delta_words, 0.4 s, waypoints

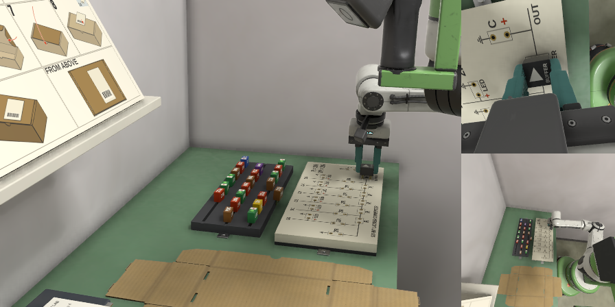R 340 501 1466, 5 98 20, 97 0 -26, 32. Base. Camera 530, 0 30 95, 100 0 0

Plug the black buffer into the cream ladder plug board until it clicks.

R down 16 ccw 1 close 32 B500500500
